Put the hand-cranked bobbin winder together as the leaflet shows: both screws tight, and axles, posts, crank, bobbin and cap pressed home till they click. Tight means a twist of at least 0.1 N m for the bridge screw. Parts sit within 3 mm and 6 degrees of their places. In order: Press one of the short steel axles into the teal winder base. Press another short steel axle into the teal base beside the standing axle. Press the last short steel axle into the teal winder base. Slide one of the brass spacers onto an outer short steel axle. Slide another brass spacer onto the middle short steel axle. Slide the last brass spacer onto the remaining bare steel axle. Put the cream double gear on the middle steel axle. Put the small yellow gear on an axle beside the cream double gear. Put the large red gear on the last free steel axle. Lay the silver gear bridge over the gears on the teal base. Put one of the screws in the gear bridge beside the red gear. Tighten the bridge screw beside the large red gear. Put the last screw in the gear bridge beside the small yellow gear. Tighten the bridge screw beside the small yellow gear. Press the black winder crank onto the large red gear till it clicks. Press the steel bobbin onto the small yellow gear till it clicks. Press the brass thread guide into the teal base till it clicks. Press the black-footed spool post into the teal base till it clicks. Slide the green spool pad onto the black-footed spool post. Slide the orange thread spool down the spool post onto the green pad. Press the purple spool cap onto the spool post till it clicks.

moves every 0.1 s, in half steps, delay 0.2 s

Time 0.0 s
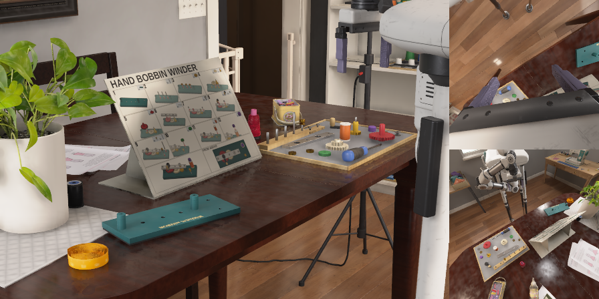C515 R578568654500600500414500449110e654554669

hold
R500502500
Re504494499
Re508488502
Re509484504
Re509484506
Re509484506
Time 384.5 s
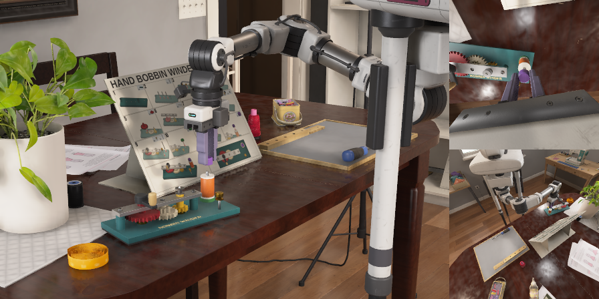C515 R492617644499600502553499585023e543558717

R500504500
R500508502
R500512502
R500512500
R500512500
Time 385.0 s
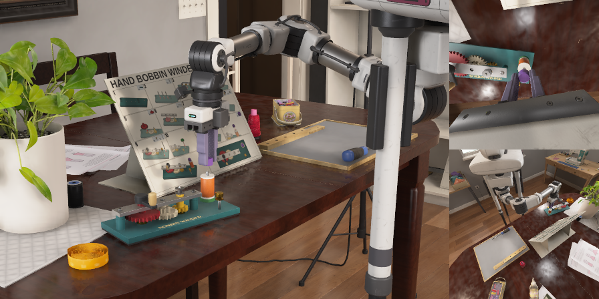C515 R492618644499600502553499585023e543558717

R500512500
R500512500
R500510500
R500510500
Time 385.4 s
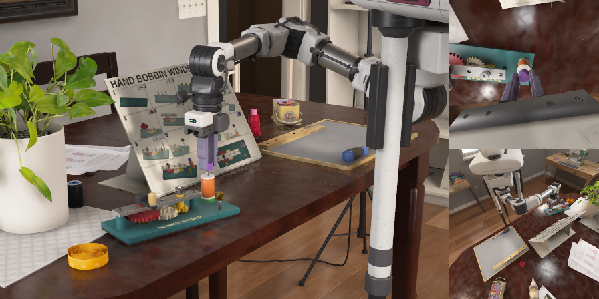C515 R492621644499600502553498585023e543559717

R500508500
hold
hold
hold
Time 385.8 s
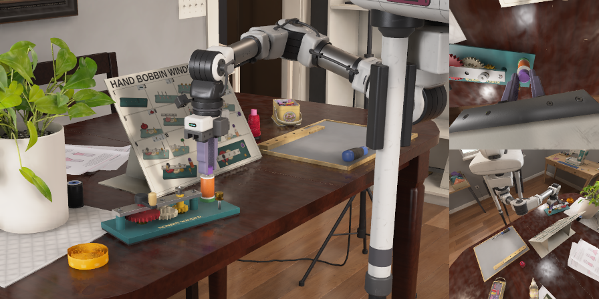C515 R492623644499600502553499585023e543560717

R500508502
R500516502
R500518500
R500520500
R500520500
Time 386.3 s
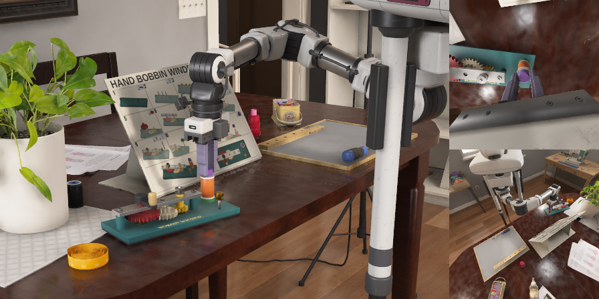C515 R491624644499600502553499585023e543561718

hold
hold
hold
R500508500
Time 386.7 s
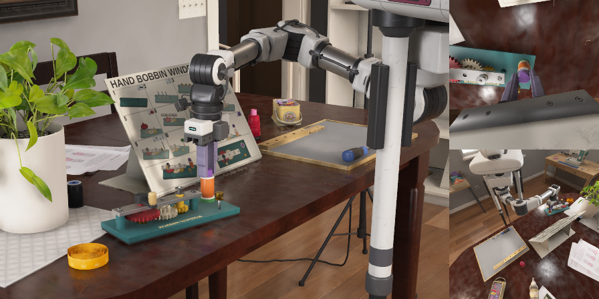C515 R491625644498600502553499585023e542561717

R502502500498500500511e500506502
R502500500e500506502
Re500506502
hold
hold
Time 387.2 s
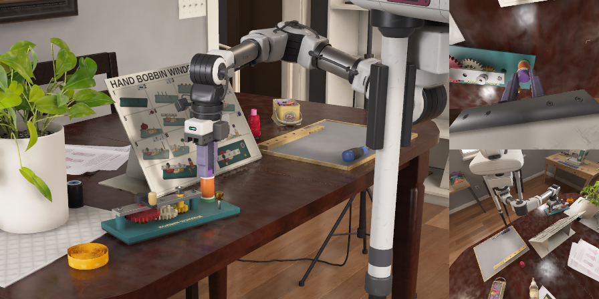C515 R491625644498600502553499585023e543562718

hold
hold
hold
R502474500
R508448502500500500536
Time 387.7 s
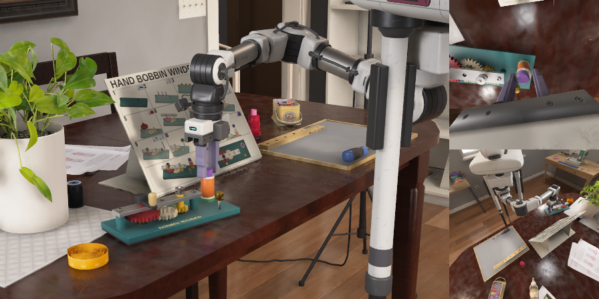C515 R492625644498600502553499585034e543562718

R525428509
R545420517
R557422522
R559428522
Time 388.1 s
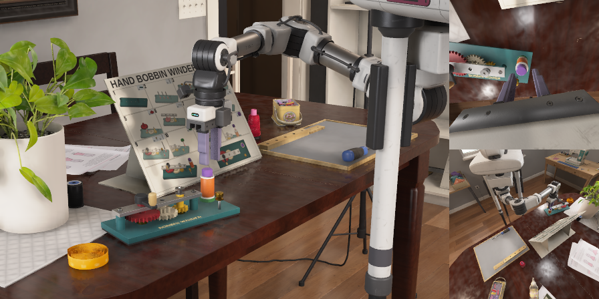C515 R495613646498600502553500585034e548555720

R547444518
R534460513
R519480508
hold
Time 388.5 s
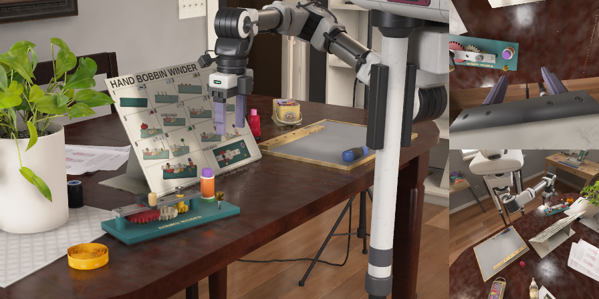C515 R506599650498600502553500585070e556549725

R500500500
hold
hold
hold
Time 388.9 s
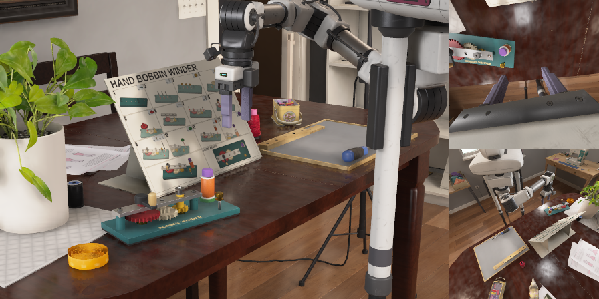C515 R508597651498600502553499585070e557548725

hold
hold
hold
hold
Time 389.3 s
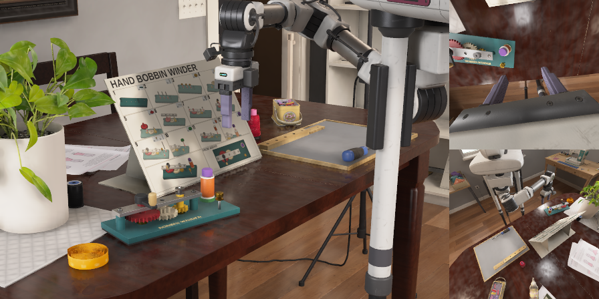C515 R508597651498600502553499585070e557548725

hold
hold
hold
hold
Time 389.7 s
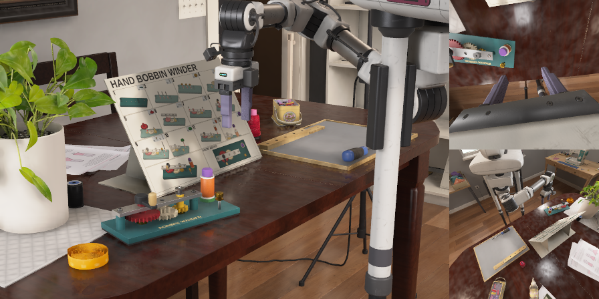C515 R508597651498600502553499585070e557548725

done
